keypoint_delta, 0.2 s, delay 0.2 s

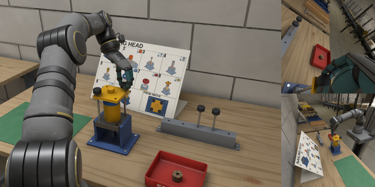R -53 382 781, 0 100 0, 63 0 -77, 20, tips 11 22 105, 20 55 106, 5 55 105. Base. Camera 605, 0 47 88, 100 0 0

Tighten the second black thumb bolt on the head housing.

R500500500511501490487501510t505516496i498489497m500494498 B500500500
